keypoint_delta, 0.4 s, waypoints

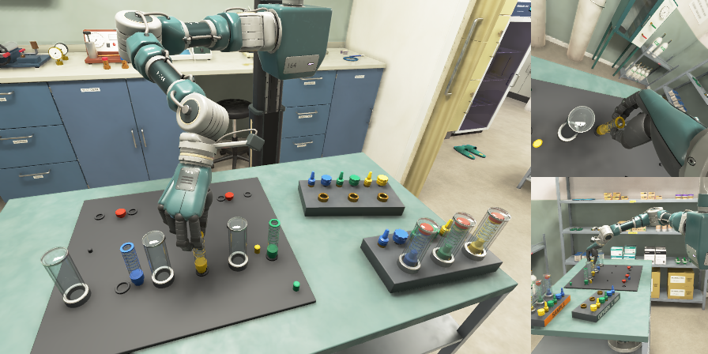R -110 396 367, -1 100 -3, -19 -3 -98, 14, tips 15 31 124, 24 59 125, 7 61 125, -10 40 61, -21 39 55. Base. Camera 501, 2 57 82, 100 -4 0

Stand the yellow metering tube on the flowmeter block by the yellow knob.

R510430500497500487503500513t502516495i498491497m500494498r500501495l500501497 B500500500
